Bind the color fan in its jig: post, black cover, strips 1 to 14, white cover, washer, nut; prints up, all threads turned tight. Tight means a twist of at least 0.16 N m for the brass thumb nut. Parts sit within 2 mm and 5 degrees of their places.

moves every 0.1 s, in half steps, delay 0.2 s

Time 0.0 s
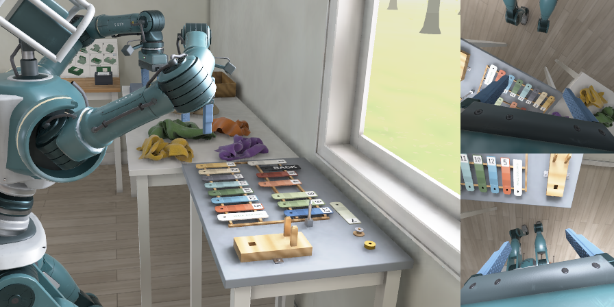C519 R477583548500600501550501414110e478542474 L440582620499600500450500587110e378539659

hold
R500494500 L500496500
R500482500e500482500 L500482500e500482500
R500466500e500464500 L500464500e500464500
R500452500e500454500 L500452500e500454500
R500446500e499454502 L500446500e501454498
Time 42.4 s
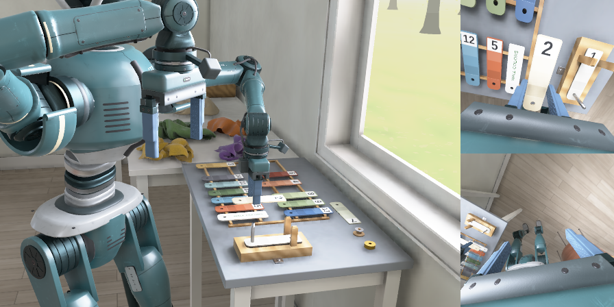C519 R474563451501600501447501415110e409523416 L517640562500600500521500402039e514566635

L524496408
L518502423
L514506446
L509508468
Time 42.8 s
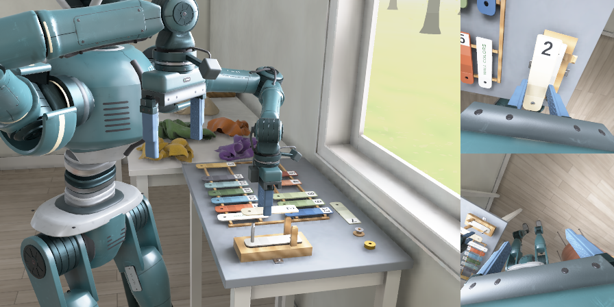C519 R474563451501600501447501415110e409523415 L523639543500600501521501402039e527570616

L503510486
L500508496
L500506500
hold
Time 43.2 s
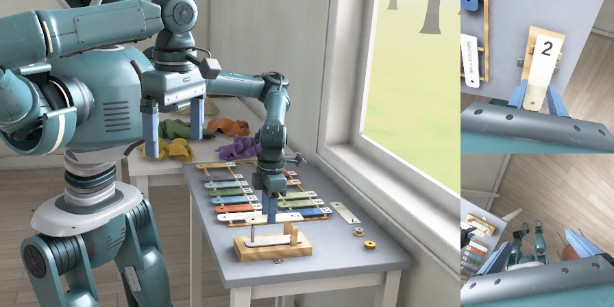C519 R474563451501600501447501415110e409523415 L524641539500600500521500402039e529572612

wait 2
L500502500
L503506499500498500500
L502518501
L500528500
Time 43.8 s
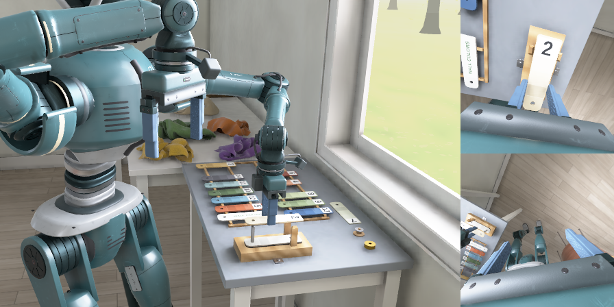C519 R474563451501600501447501415110e409523415 L524642539500600500521500402039e529572612

L500522500
hold
hold
hold
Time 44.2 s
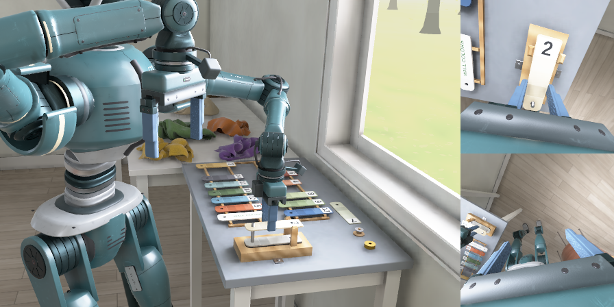C519 R474563451501600501447501415110e409523415 L524646539500600500522500402039e529574611

L500520500
L500540500
L499548502
L500542500500500500513
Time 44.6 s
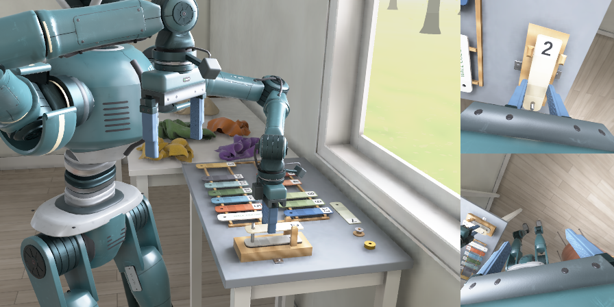C519 R474563451501600501447501415110e409523415 L524650539500600500522500402039e529576611

L500526500
hold
hold
L500500500
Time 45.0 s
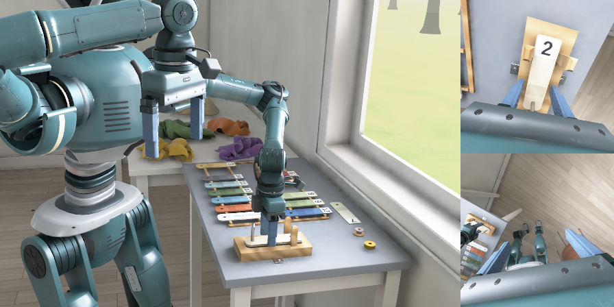C519 R474563451501600501447501415110e409523415 L524656539500600500522500402052e529578610

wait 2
L498484508
L494468522
L487470552
L478484584
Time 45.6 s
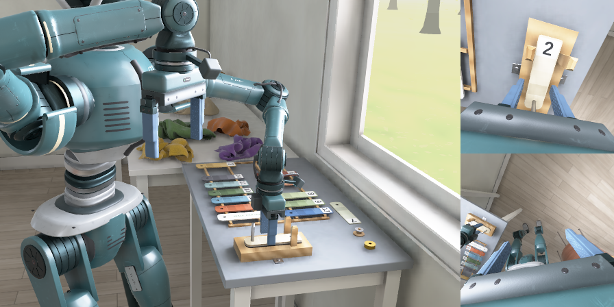C519 R474563451501600501447501415110e409523415 L524653541500600500522500402052e528576612

L473496602
L472500606
L472502606
L472504606
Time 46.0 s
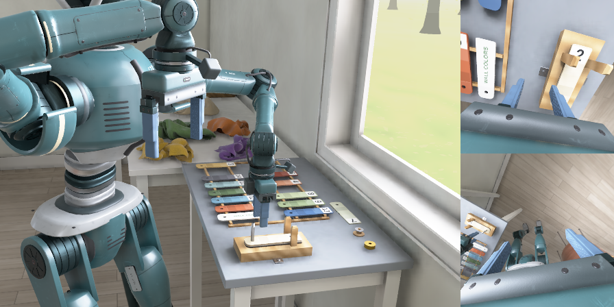C519 R474563451501600501447501415110e409523415 L518651560500600500522500403052e517570631

L472504606
L472504606
L473504604e410448555
L472504606e402448548
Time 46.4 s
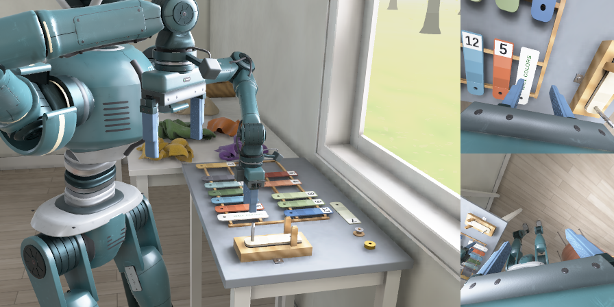C519 R474563451501600501447501415110e409523415 L512651583500600500522500403052e500559647

L472504603500502500500
L472504606
L472504606
L472504606
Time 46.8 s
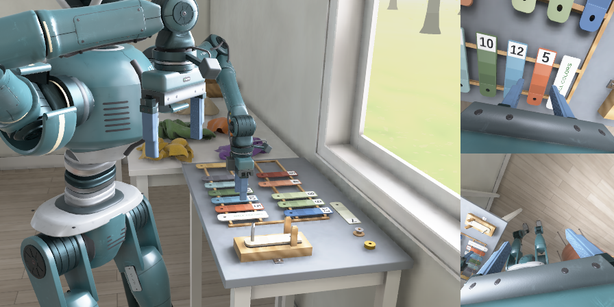C519 R474563451501600501447501415110e409523415 L506652605500600499521500402052e480548655

L472504606
L472502606
L472502606
L472504606
